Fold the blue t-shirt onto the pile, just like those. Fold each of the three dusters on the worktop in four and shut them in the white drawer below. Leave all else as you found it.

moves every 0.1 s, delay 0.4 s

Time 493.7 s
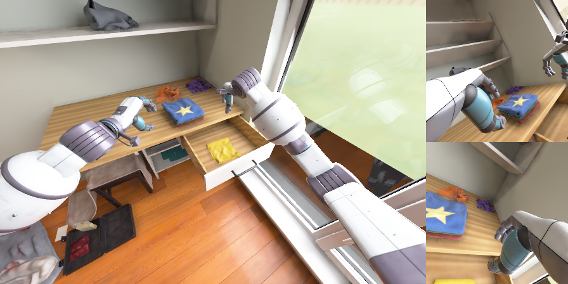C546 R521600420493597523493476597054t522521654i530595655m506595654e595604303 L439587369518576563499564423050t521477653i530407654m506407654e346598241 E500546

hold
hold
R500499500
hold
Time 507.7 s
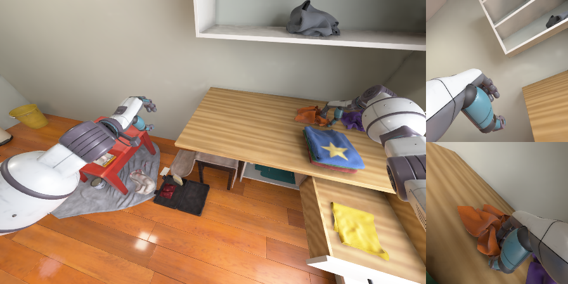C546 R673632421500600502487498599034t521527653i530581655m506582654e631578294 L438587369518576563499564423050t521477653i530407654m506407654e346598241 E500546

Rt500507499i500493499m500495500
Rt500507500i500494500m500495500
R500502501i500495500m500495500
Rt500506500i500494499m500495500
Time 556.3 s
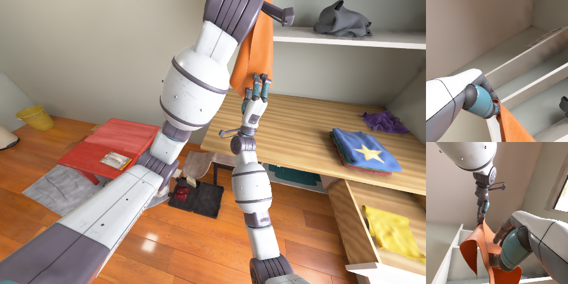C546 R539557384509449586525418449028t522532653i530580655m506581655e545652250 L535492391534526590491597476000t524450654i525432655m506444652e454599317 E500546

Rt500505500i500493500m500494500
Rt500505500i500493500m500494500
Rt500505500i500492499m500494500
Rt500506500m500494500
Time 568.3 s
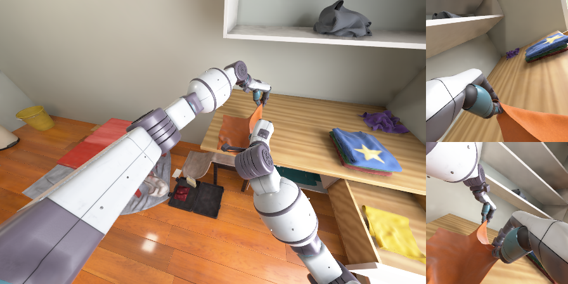C546 R550607363521578559547439564000t521549653i531562655m506560654e589648243 L568607424525596509409527469000t524450654i524431656m506445652e458571329 E500546

L500500500
hold
hold
hold
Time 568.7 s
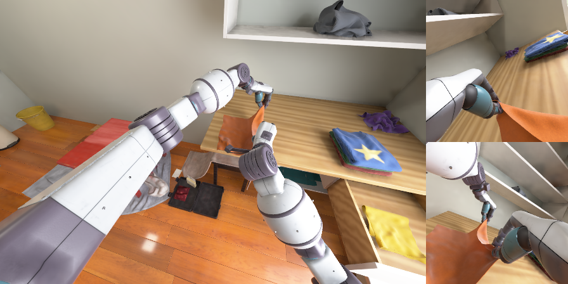C546 R553609362521579558548440564000t521549653i531562655m506560654e591648241 L570609424525597508409526468000t524450654i524431656m506445652e460569329 E500546

L500499499
hold
hold
hold
hold
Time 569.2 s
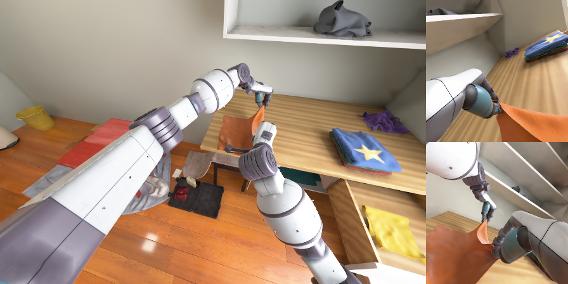C546 R553609362521579558548440564000t521549653i531562655m506560654e591648241 L570609424525597508409526468000t524450654i524431656m506445652e460569329 E500546

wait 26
R502501497 L502501497
R504502493 L503502493500500501500
R505502490500501500500 L505502490
R505502488 L506501489500501500500
R506502488500501500500 L506502489
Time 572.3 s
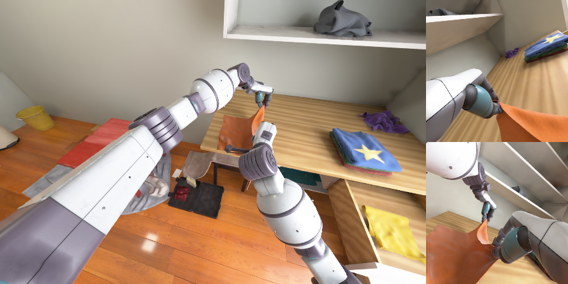C546 R553609362521579558548440564000t521549653i531562655m506560654e591648241 L570608423525597508409526468000t524449654i524431656m506445652e460570329 E500546

R507503487500501500500 L506503488500501500500
R507503486500502500500 L507503487
R507503486 L507503486500501500500
R507502486500501499500 L507502486
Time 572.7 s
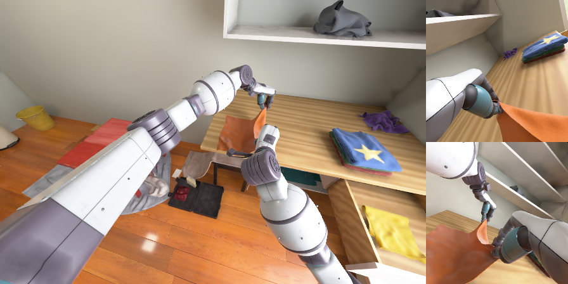C546 R555610358522579558548440564000t521549653i531562655m506560654e593648237 L572609419524597508408526469000t524450654i524431656m506445652e458571329 E500546

R508502485500501499500 L507503486500501500500
R508502486 L508503486
R507503487500502500500 L507503487500501500500
R506502488 L506502488e497500501
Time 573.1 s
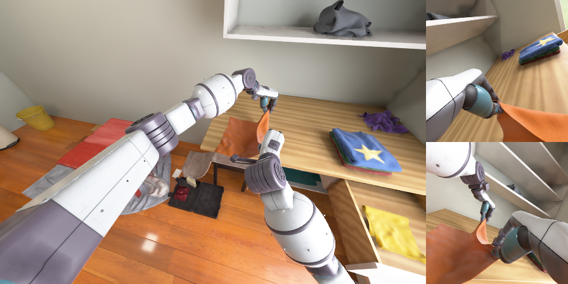C546 R558611352522579557549440563000t521549653i531562655m506560654e596648231 L575611414524597508408526470000t524449654i524431656m506445652e456573328 E500546

R506503488 L505502489499501500500
R505502490 L505501491
R504502491499501500500 L505502491500501500500
R503501495
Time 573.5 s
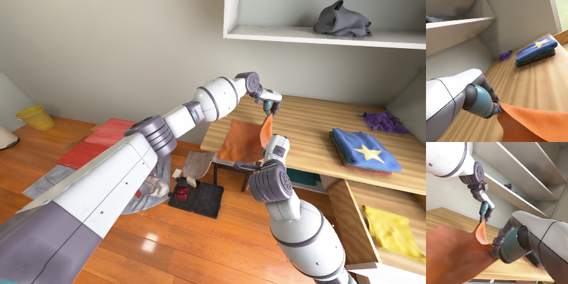C546 R561612347524578557550439562000t521549653i531562655m506560654e599648225 L578612408524597508408526471000t524449654i524431656m506445652e454576328 E500546

hold
hold
hold
hold
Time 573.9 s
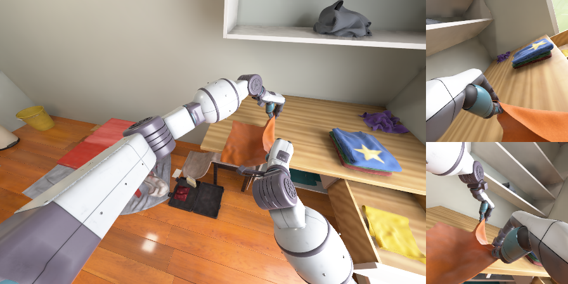C546 R563613342524579557551440562000t521549653i531562655m506560654e601647220 L580612404524597508407526472000t524449654i524431656m506445652e453576327 E500546

hold
R499500500
R496500501 L496500501
R492499502501501499500 L492500502500501500500
R488499503 L488499503
R487499504500501498500 L487499504500501499500
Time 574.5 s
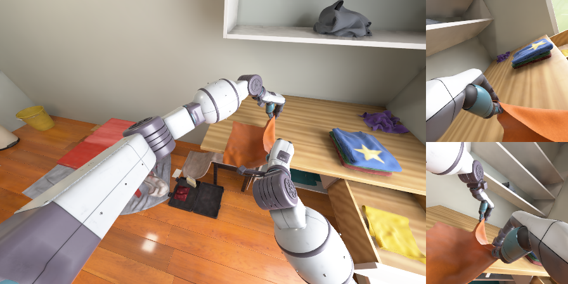C546 R563613342524579557551440562000t521549653i531562655m506560654e601647220 L580613404524597508407526472000t524449654i524431656m506445652e453576327 E500546

R486500504 L487499504500501499500
R486499504500501498500 L487500504
R485500504 L485499504500501500500
R484500505501501498500 L484500505
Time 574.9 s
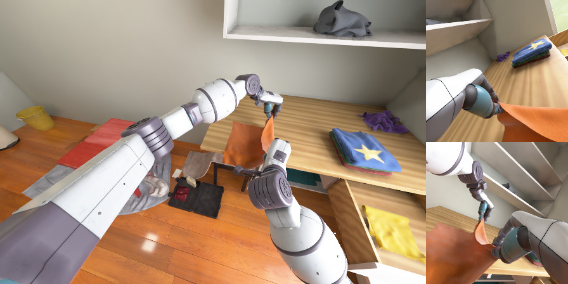C546 R560612343526578557551439561000t521549653i531562655m506560654e598648222 L577612405524597507407526473000t524449654i524431656m506445652e451577327 E500546

R483500505501501498500 L484500505500502499500
R483500505501501498500 L484500505
R483501505500501498500 L482500506500502499500
R482501505501502497500 L482501505500502499500e489500500
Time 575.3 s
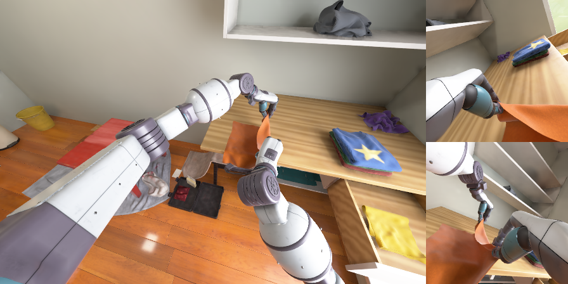C546 R554612345528577557550438560000t521549653i531562655m506560654e592650227 L571612407525596507407526474000t524449654i524431656m506445652e447578327 E500546

R481502506501502497500 L482503505500502499500
R481505506501502497500 L482504506500503499500
R481507505501502497500 L482507506500503499500
R481508505502502497500 L482508506500503499500
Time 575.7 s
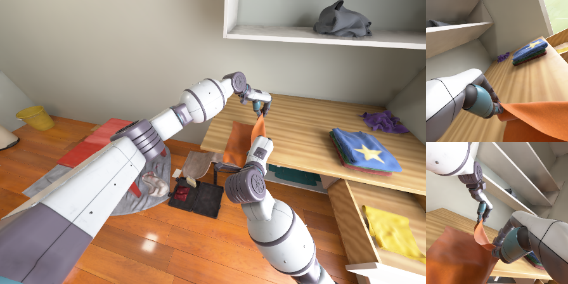C546 R548612347531576557549435559000t521549653i531562655m506560654e586652231 L565612409527596507407528477000t524449654i524431656m506445652e443579327 E500546

R482508505502502496500 L482509505500503499500
R482509505501502496500 L483509505500503499500
R483510505501502497500 L484509505500503499500
R484510505502502497500 L485509505500503499500
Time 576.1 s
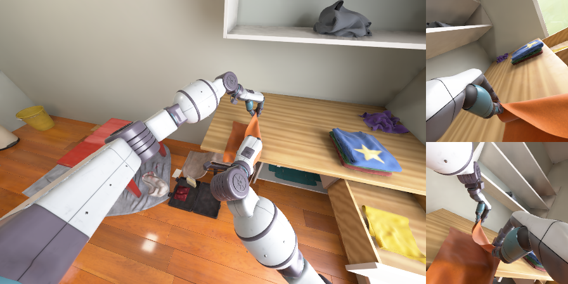C546 R540614349537573557548432556000t521549653i531562655m506560654e579653234 L557614411529596506406529480000t524449654i524432656m506445652e440580326 E500546

R486510504502502497500 L485510505500503498500
R486511504502501497500e493500505 L486510504500504498500
R487511503501501497500 L487512504500504498500
R488511503501502497500 L489511504500503498500
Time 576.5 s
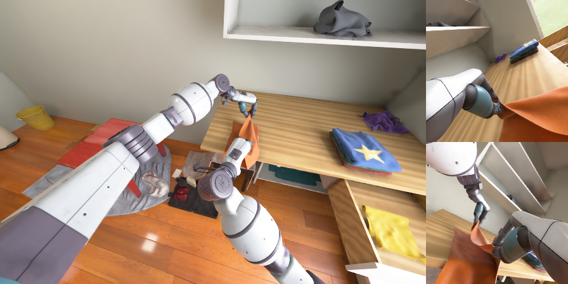C546 R533617352542570558546429553000t521549653i531562655m506560654e573654236 L550617413530595505406531484000t524449654i524432656m506445652e438583325 E500546

R489511503501502498500 L489512503500503499500
R489512503502501498500 L490511503500503499500
R490512502502501498500 L491511503500503498500e501501499
R492511502501501498500 L492511502500503498500
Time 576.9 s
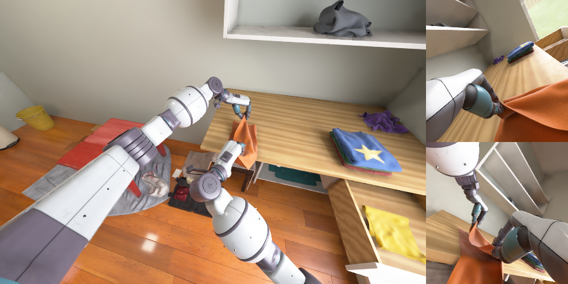C546 R527622353547566559543425550000t521549653i531562655m506560654e569654238 L545621415533594504406534489000t525449654i524432656m506445652e437585324 E500546

R493510502501501498500 L492510502501503499500
R494509502501501498500 L494509502501502499500
R496506501 L497506501
hold
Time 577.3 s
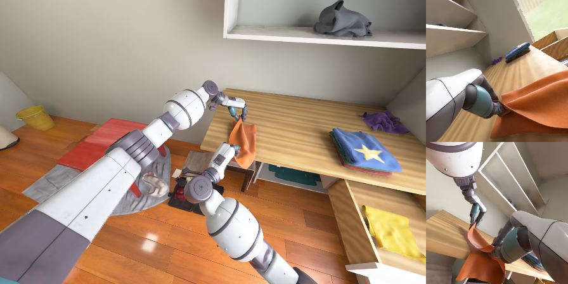C546 R523626355550563559542422547000t521549653i531562655m506559654e566654238 L540626416536593502407536493000t525449654i524432656m506445652e438587323 E500546

hold
hold
hold
hold
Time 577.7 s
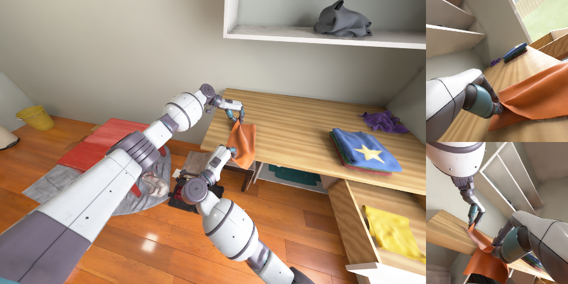C546 R521630355553561559541421546000t521549653i531562655m506559654e564655238 L538630417538593502407538496000t525449654i524431656m506445652e439588323 E500546

L499500501
hold
hold
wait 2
R499502499501500499500 L500500500500500501500
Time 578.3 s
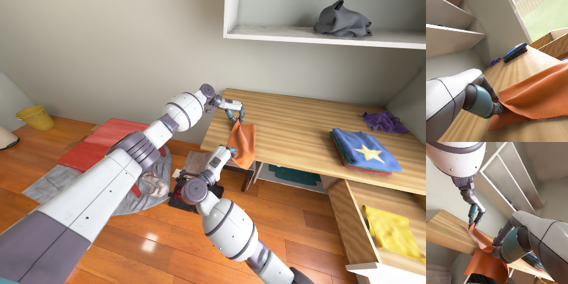C546 R521630355552561559541421546000t521549653i531562655m506559654e564655238 L538630417537593502407537496000t525449654i524432656m506445652e439588323 E500546

R499505499502500498500 L499501501499500502500
R498508498503499497500 L499501501499500503500
R498509499504499497500 L500501501500500504500
R498509499504499497500e508499500 L500501501500501504500
R499507499504500497500 L500501501
R499504499502500498500 L500501501500500501500
